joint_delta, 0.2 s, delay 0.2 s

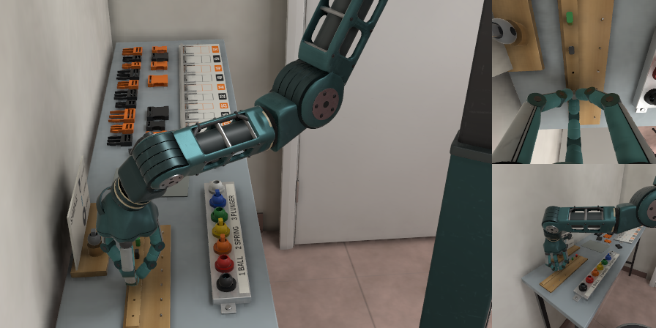R joints -62 23 67 -36 -72 -112, 354 377 38, 0 0 -100, -100 0 0, 5, tips 0 -11 152, 10 6 152, -9 5 151. Torso joints 769. Base. Camera -186 1033 738, 39 -77 -51, -89 -46 0

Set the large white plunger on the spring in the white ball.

R546409712530424394495t500504498i494496497m504497498 B500500500
